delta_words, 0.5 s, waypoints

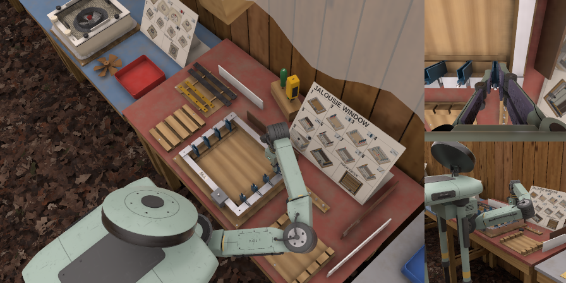R 81 1437 756, 0 100 0, 77 0 64, 11. Base. Camera 1520, -11 85 52, 99 12 0

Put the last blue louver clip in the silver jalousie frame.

R down 7 tipaway 0 close 11
